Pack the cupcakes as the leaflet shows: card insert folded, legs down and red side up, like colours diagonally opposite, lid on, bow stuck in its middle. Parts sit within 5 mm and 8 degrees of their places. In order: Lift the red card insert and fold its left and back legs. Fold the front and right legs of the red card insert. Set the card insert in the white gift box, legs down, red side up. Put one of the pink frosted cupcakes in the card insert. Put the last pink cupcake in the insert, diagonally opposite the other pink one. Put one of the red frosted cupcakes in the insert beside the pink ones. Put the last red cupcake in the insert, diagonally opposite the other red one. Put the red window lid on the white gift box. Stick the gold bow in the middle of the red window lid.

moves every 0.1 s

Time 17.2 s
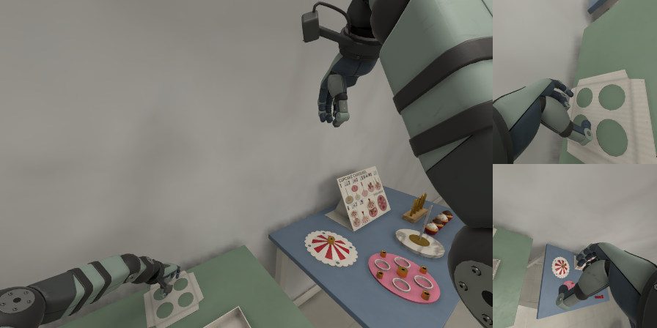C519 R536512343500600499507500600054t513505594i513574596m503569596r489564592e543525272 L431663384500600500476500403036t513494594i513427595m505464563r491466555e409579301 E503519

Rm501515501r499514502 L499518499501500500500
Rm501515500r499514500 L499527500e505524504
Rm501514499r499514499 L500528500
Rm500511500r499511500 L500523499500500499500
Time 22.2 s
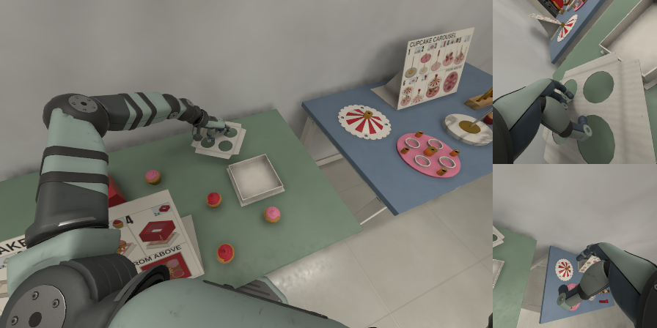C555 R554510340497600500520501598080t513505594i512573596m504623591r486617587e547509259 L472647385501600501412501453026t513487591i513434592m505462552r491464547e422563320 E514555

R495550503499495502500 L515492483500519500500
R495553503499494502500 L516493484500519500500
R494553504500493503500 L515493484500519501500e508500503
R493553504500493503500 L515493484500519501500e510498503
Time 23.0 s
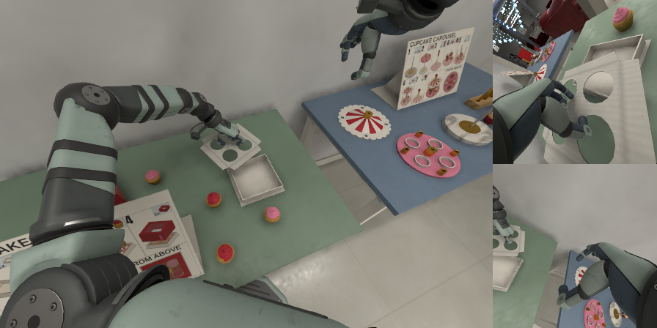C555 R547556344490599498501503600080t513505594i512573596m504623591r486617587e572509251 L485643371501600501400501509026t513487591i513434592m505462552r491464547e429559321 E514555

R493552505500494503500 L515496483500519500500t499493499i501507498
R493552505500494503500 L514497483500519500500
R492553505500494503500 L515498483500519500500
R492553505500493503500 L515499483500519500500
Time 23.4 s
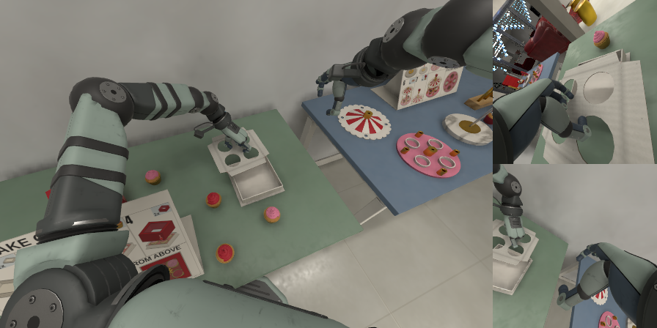C555 R543579347486599496491503600080t513505594i512573596m504623591r486617587e580515258 L491642365501600500407501537026t512487591i513434592m505462552r491464547e436558322 E514555

R493552505501493503500 L515499483500519500500
R492552506501494503500 L515500482500519501500
R492552506500494503500 L514502482500519501500
R492552506500493503500 L514504483500519500500
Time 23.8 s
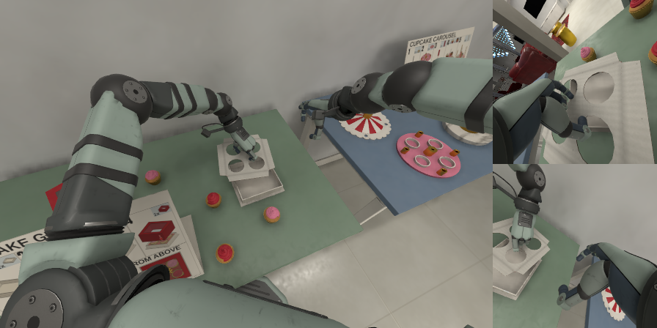C555 R540602350482598495481502598080t513505594i512573596m504623591r486617587e583524268 L497643358500600500421500562026t512487591i513434592m505462552r491464547e444557323 E514555

R491552507500493503500 L514506483500520500500
R491552508500494503500 L513507484500519500500
R492552508500494503500 L512509485500519500500
R492550508500494503500 L511511486500519500500
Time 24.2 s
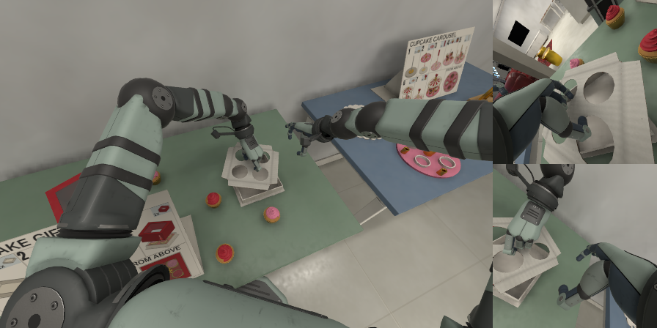C555 R536625353478597492472501596080t513505594i512573596m504623591r486617587e584537279 L503646351501600500443500582026t512487591i513434592m505462552r491464547e454558323 E514555

R491548509500494502500 L511513487500518500500
R491544509501494502500 L509513489500516500500
R493533507501496502500 L506510492500513500500
R496521505500497501500 L503506494500509500500
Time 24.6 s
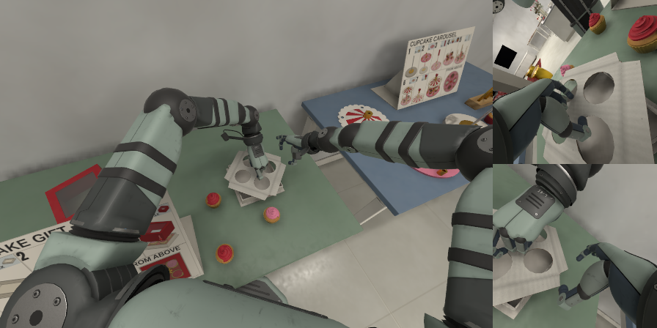C555 R532642357476597491465500594080t513505594i512573596m504623591r486617587e581552288 L506651347500600500462500593026t512487591i513434592m505462552r491464547e463563322 E514555

R498509502 L501503496
hold
hold
hold
R500499499
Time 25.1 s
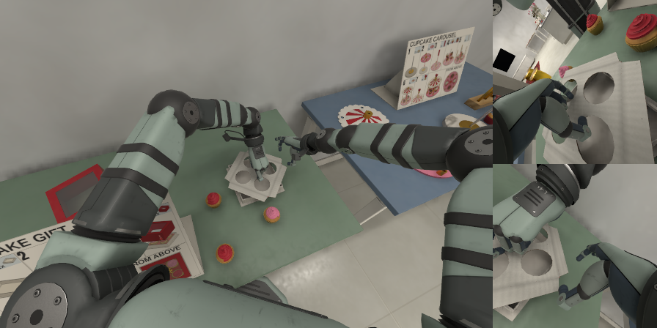C555 R532644358476597490464500593080t513505594i512573596m504623591r486617587e581554289 L507652347501600500464500593026t512487591i513434592m505462552r491464547e465564322 E514555

hold
R500499498 L498499499
hold
hold
L499500499
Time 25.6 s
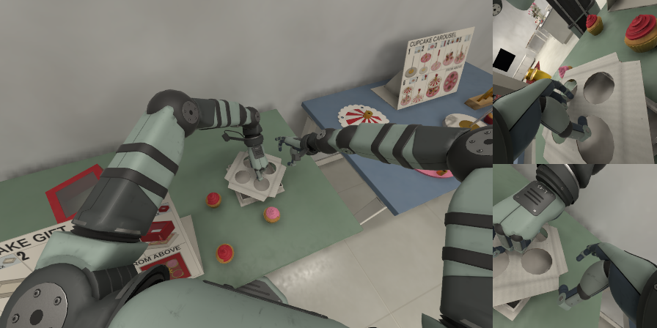C555 R532643358476597491464500593080t513505594i512573596m504623591r486617587e581554289 L506652347501600500464500593026t512487591i513434592m505462552r491464547e465564322 E514555

hold
hold
L499503500
L498508501
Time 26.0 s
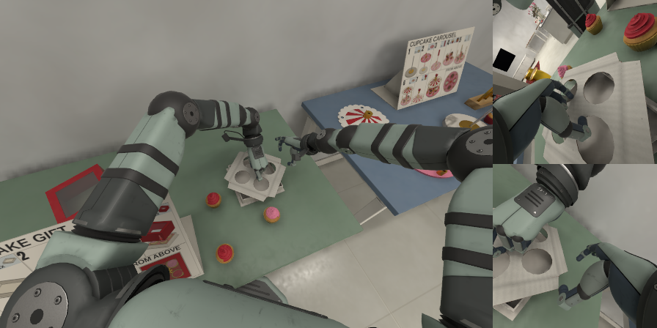C555 R532643358476597491464500593080t513505594i512573596m504623591r486617587e581554289 L506653348501600500464500593026t512487591i513434592m505462552r491464547e465564322 E514555

R499502500 L498513502
R499506502 L499515502501499500500
R499511504 L499513501
R498514504 L499509499
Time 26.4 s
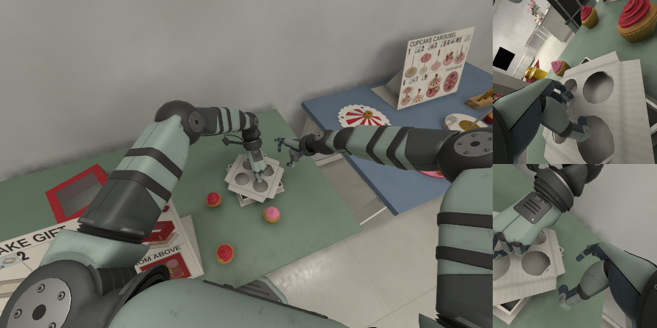C555 R532647359476597490464500593080t513505594i512573596m504623591r486617587e580556290 L506659349501600501463500593026t512487591i513434591m505462552r491464547e465570323 E514555

R498512503 L499507498
R499509503 L499508498
hold
R500502501
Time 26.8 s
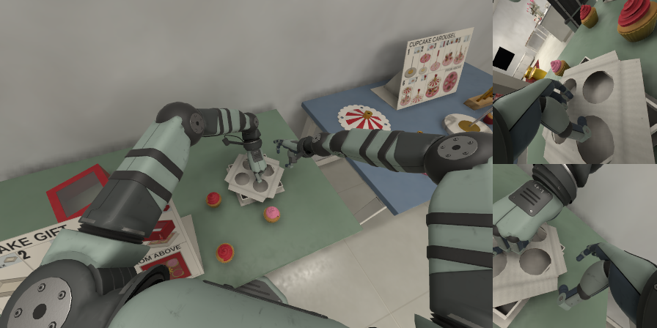C555 R532650361476597491464500593080t513505594i512573596m504623591r486617587e579560293 L506659350501600501463499593026t512487590i513434590m505462552r491464547e466571324 E514555

Lt501495499i500504500m500500501
Lm500500502r500501501
hold
Re507509499 L499507498t501496500m500500502r500501502
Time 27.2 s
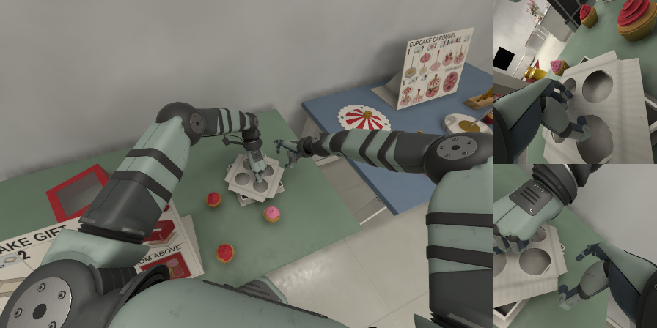C555 R532650361476597491464500593080t513505594i512573596m504623591r486617587e579560292 L506659350501600501463499593026t512486590i513433590m505462554r491465548e466571323 E514555

Re512513497
Re512514497
Re509513498
R501506498500499501500 L499506498
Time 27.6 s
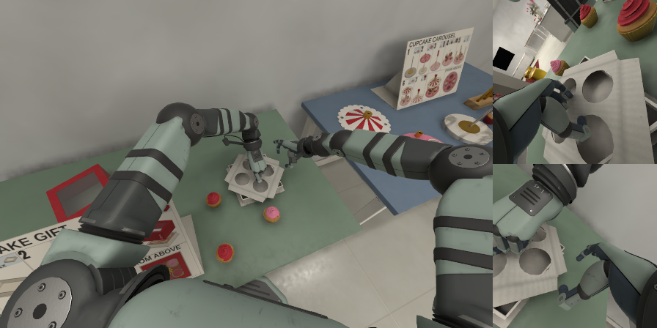C555 R532651361476597491464500593080t513505594i512573596m504623591r486617587e584566291 L506659350501600501463499593026t512486590i513433590m505462555r491465549e466571324 E514555

R502516495 L499504498
R503524495500499500500
R501527497e499522502 L499504498
R496521497
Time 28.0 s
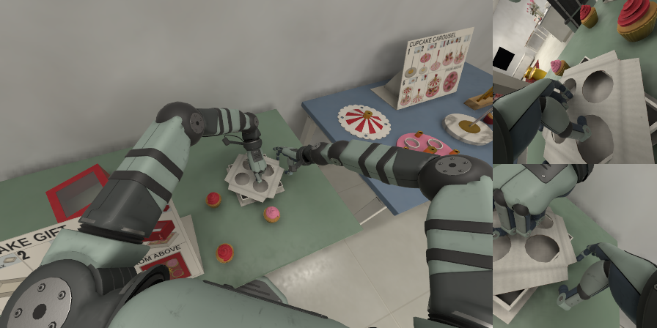C555 R532661359475596490462500593080t513505594i512573596m504623591r486617587e584572291 L506659350501600501463499593026t512487590i513434590m505462555r491465549e466570323 E514555

R490509495
R487497495
R489490496
R491487496
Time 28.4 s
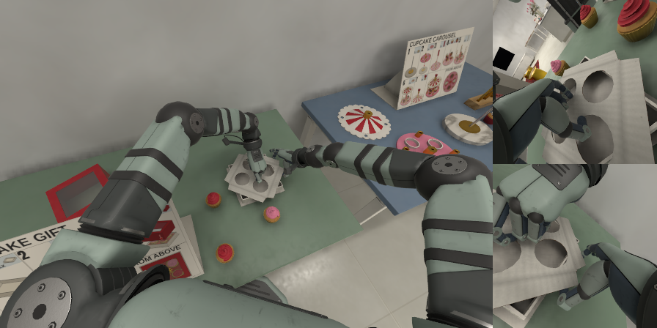C555 R528660357476597490463500593081t512505594i512573596m504623591r486617587e583573292 L506659349501600501463499593026t512487590i513434590m505462555r491465549e466570323 E514555

R490485496
R488486493502499501500
R488489490505499502500
R490494488t503500500
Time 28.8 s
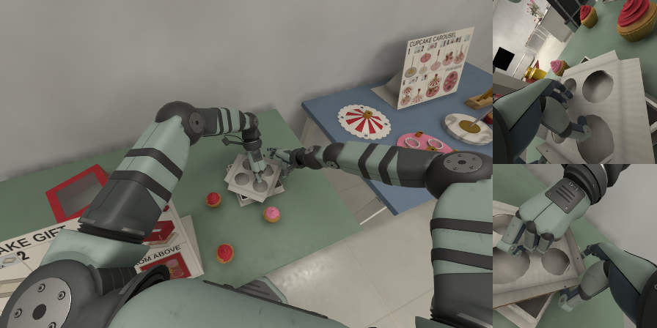C555 R525656355474597494463496593081t510505594i511574596m504623591r486617587e585569291 L505659349500600501463499593026t513487590i513434590m505462555r491465549e465570323 E514555

R491497488499500500500
R492500489495500498500
R492503490491500497500
R493504492491499497500
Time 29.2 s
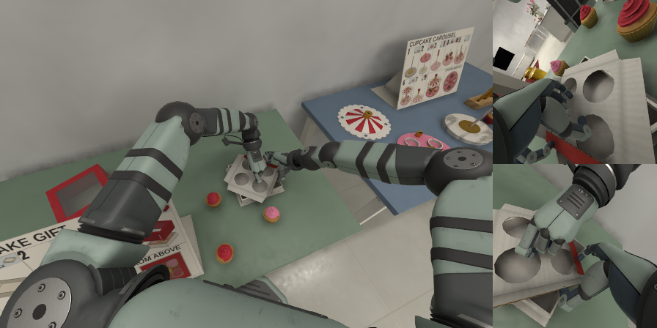C555 R523656351477596487463504593081t511504594i512575595m504623591r486617587e583568291 L505659349500600501463499593026t513487590i513433590m505462555r491465549e465570323 E514555

R496504495493499497500
hold
R499504497497500499500
R499504497498500500500
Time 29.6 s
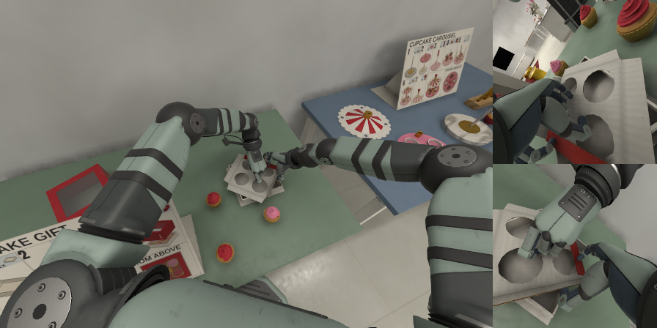C555 R523656351479596483463508593081t511504594i512575595m504623591r486617587e581567293 L506659350500600501463499593026t513487590i513434590m505462555r491465549e466571323 E514555

R499504497499500500500
R500502499503500501500
R502498503507500503500
R504496508507500503500
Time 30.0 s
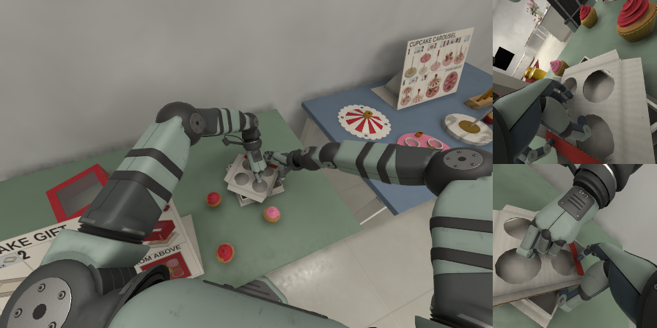C555 R523656352476596490463500593081t512503594i512573595m504623591r486617587e583568291 L506659350500600501463499593026t513487590i513434590m505462555r491465549e466570323 E514555

R504496513
R501498514498500499500
R495498512494500498500
R492499509
